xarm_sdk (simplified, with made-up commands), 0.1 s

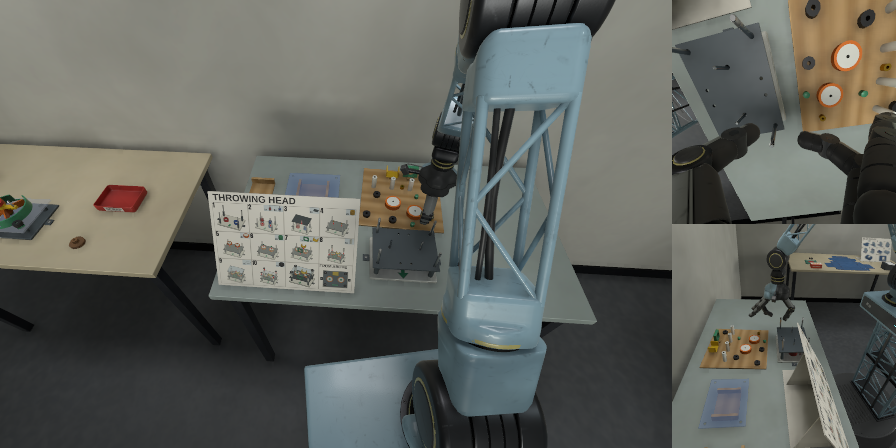R 609 -157 983, -1 0 -100, 90 -44 -1, 48, tips 0 -44 170, 30 119 162, 0 27 160, -30 124 157. Base. Camera 15 194 1714, 61 -8 -79, -12 -99 0
arm.set_servo_cartesian([608.8, -157.3, 983.5, -179.6, 0.0, 64.1])
arm.set_gripper_position(266)
arm.move_thumb(0.0, -44.0, 170.3)
arm.move_index(30.3, 119.0, 161.9)
arm.move_middle(0.0, 27.0, 160.1)
arm.move_ring(-30.3, 124.3, 157.4)
base.move(0.0, 0.0, 0.0)

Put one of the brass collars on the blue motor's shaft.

arm.set_servo_cartesian([622.3, -171.0, 981.4, -179.6, 0.0, 61.1])
arm.set_gripper_position(201)
arm.move_thumb(0.0, -34.0, 158.3)
arm.move_index(30.3, 124.3, 156.8)
arm.move_middle(0.0, 23.0, 160.1)
arm.move_ring(-30.3, 124.9, 157.1)
